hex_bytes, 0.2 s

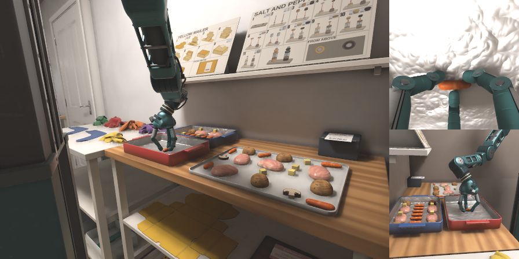R -138 245 869, 0 100 0, 94 0 33, 33, tips 0 -25 152, 21 12 153, -21 12 152. Base. Camera 270, -1 19 98, 100 5 0

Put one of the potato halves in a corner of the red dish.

7EB80669C8007FF81DC79800800800800800800800800800800800800
